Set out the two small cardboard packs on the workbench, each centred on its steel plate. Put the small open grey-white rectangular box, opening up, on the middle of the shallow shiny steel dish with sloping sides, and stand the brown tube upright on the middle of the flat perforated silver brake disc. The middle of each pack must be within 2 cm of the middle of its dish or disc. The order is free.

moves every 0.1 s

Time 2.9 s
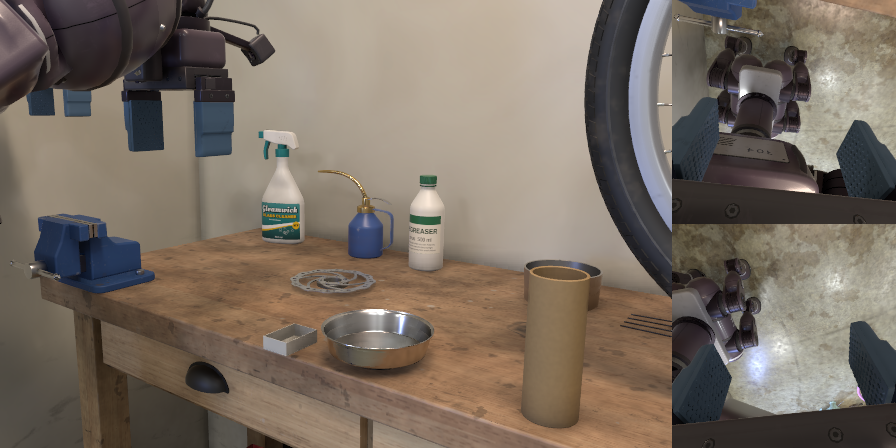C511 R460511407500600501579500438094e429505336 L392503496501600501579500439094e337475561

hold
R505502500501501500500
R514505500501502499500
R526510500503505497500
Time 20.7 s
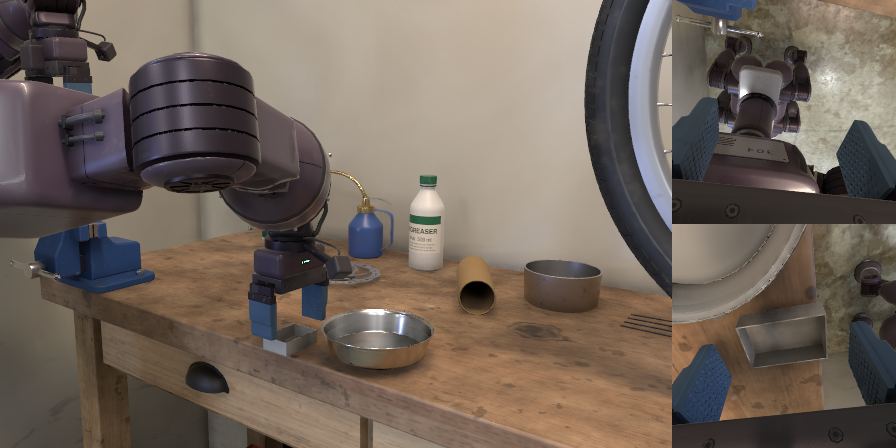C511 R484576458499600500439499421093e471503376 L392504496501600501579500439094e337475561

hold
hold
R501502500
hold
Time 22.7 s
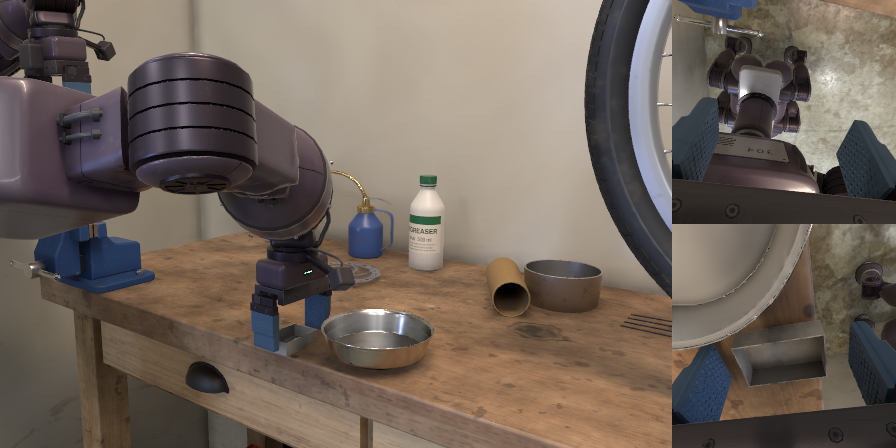C511 R485579457500600500438500421093e471503376 L392503496501600501579500439094e337475561

R500509500500500500467
R500506500
R500503500
hold
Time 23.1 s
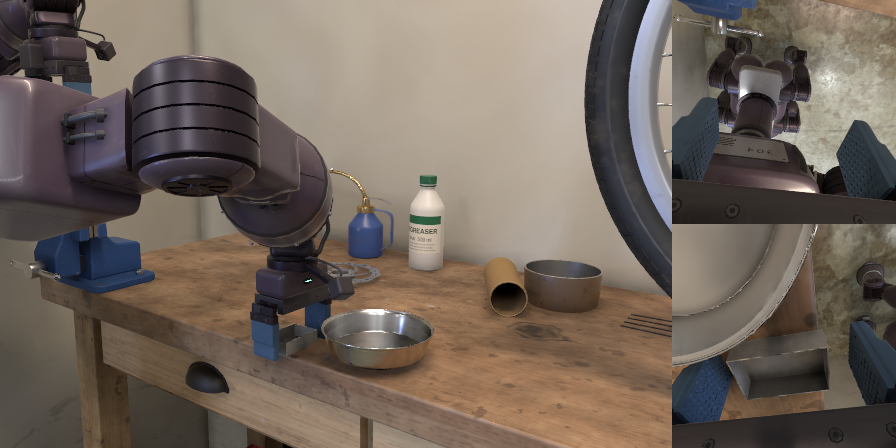C511 R485582456500600500438500421093e471504377 L392503496501600501579500439094e337475561

hold
hold
hold
hold
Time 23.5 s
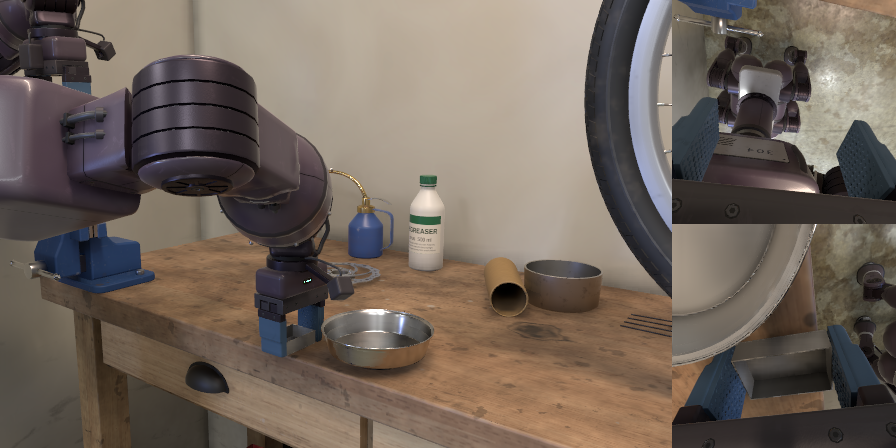C511 R485582456500600500438500421063e471504377 L392503496501600501579500439094e337475561

hold
hold
hold
hold
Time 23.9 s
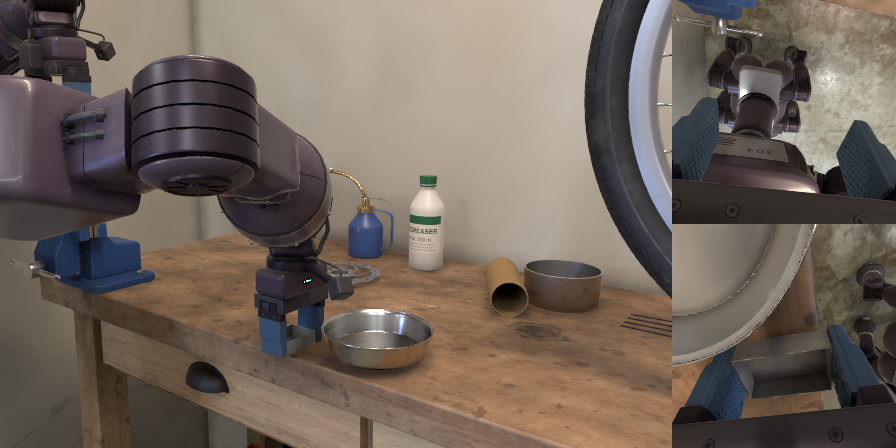C511 R485582456500600500438500421063e471504377 L392503496501600501579500439094e337475561

hold
R500500501
hold
hold
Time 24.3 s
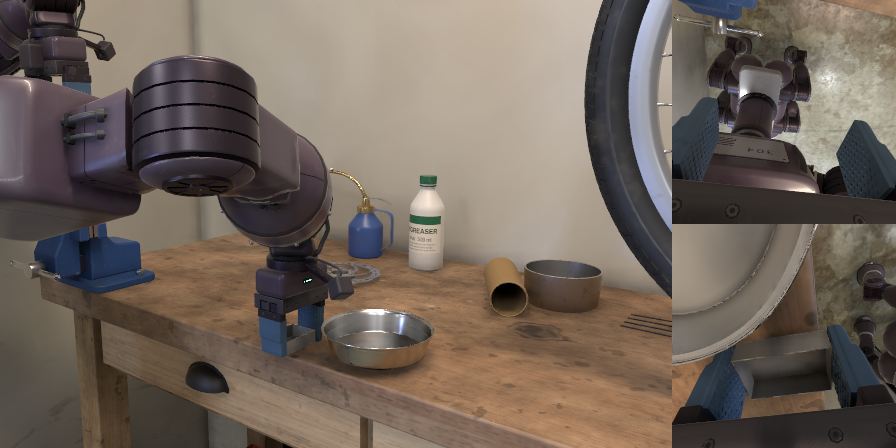C511 R485582457500600500438500421063e471504377 L392503496501600501579500439094e337475561

hold
hold
hold
R500493500
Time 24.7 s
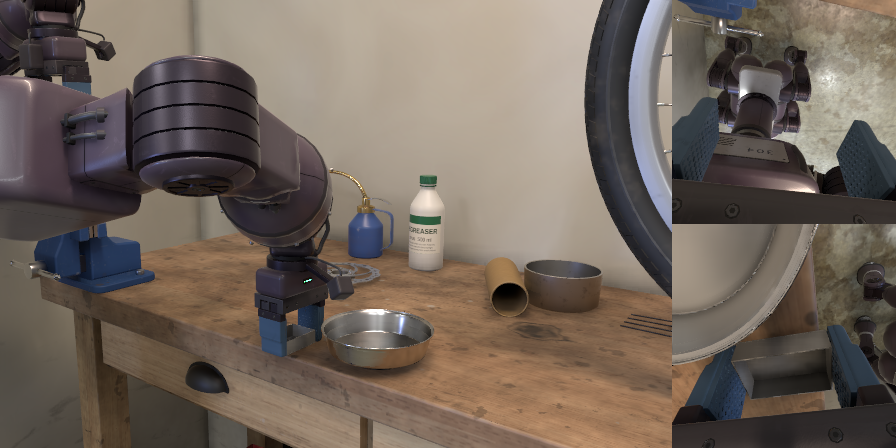C511 R485582457500600500438500421063e471504377 L392503496501600501579500439094e337475561

R500484499
R501475499
R504471499
R514473496
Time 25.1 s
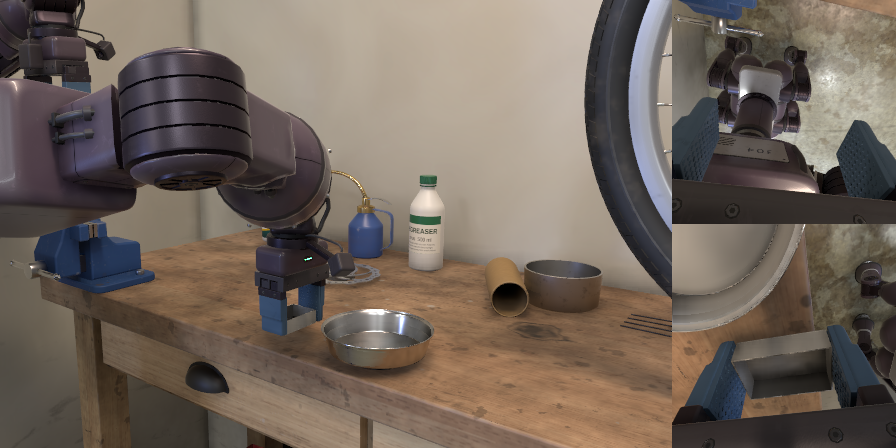C511 R486572456500600500438500421063e469502374 L392503496501600501579500439094e337475561

R525479492
R536485488
R543489486
R544491486
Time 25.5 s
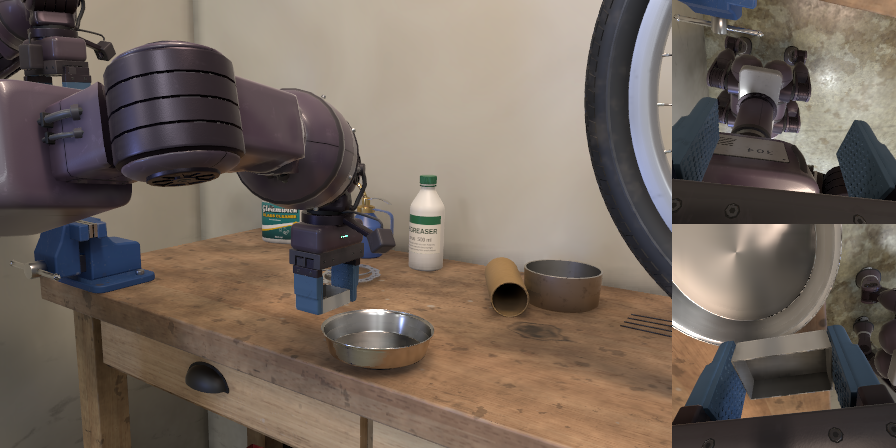C511 R500565452499600500438500421063e468502373 L392503496501600501579500439094e337475561

R541493487
R532500490
R523509493
R512515496
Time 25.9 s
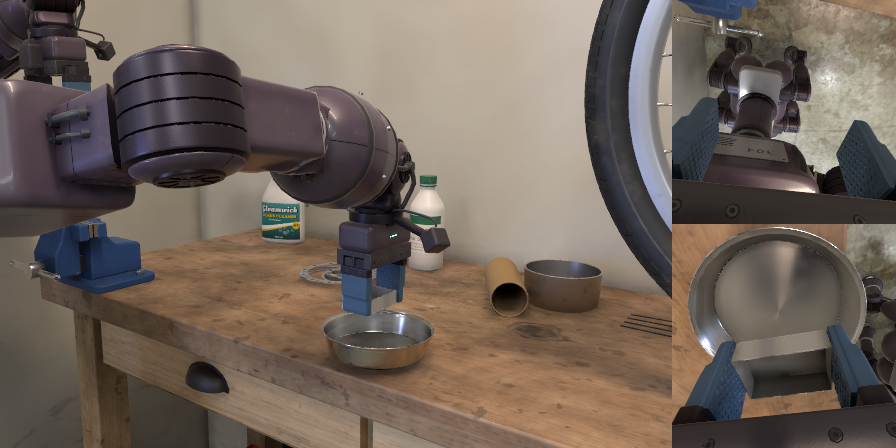C511 R514565447499600500438500421063e469502374 L392503496501600501579500439094e337475561

R504515499
R500509500
R499504500
hold
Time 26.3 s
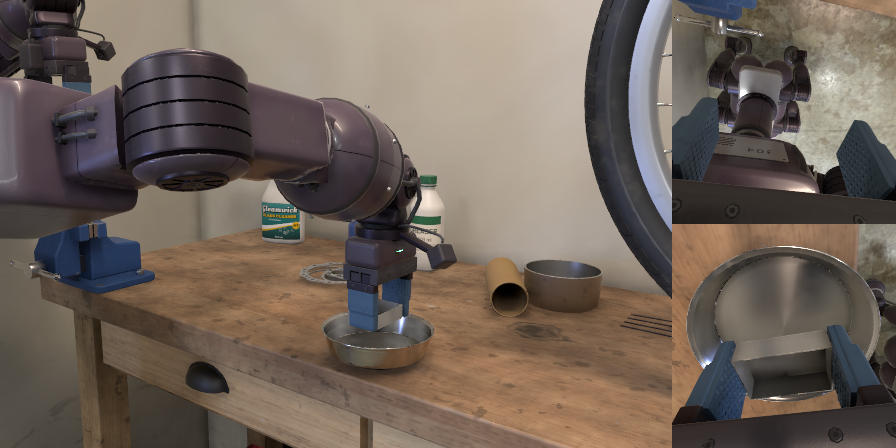C511 R515569447500600500438500421063e470503375 L392503496501600501579500439094e337475561

hold
R500507502
R501514503
R501518502
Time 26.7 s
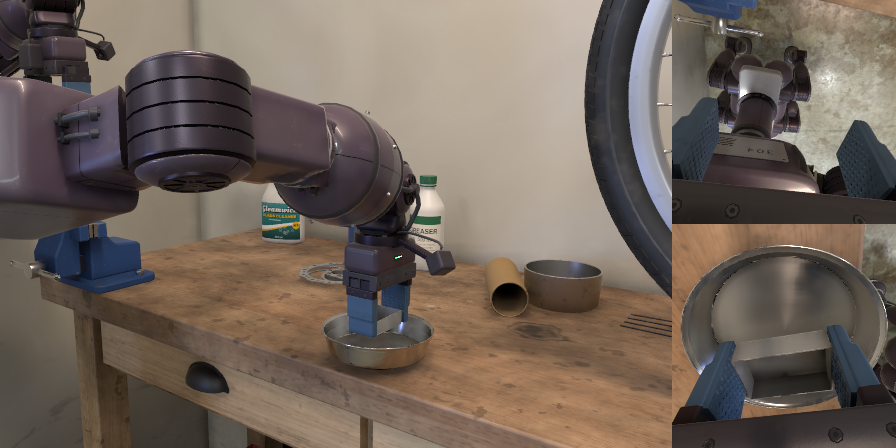C511 R515572447500600500438500421063e471503376 L392503496501600501579500439094e337475561

R501517502
R500513500
R500510500
R500506500501500500500
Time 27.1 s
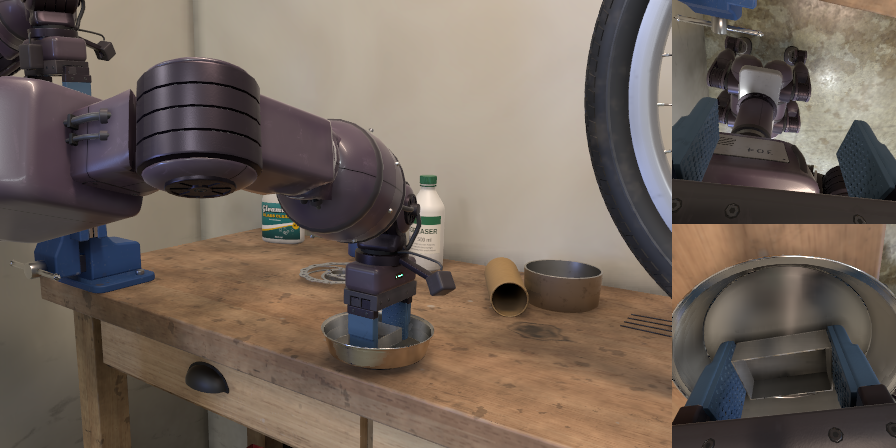C511 R515578448500600500438500421063e472504378 L392503496501600501579500439094e337475561

hold
hold
R500502500500500500517
hold
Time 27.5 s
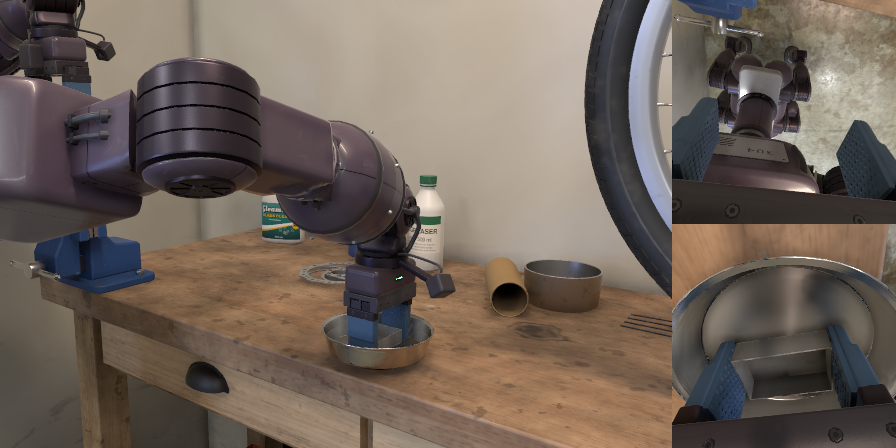C511 R515578448500600500438500421063e472504378 L392503496501600501579500439094e337475561

hold
hold
R500500500
hold
R500498500
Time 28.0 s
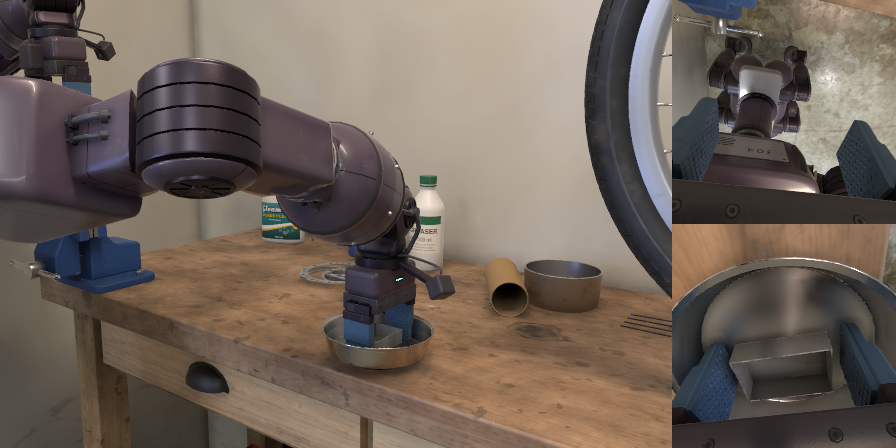C511 R515579448500600501438500421080e472504378 L392503496501600501579500439094e337475561

R500491500
R500481500500500500513
R500470500500498499500
R500464502499496499500
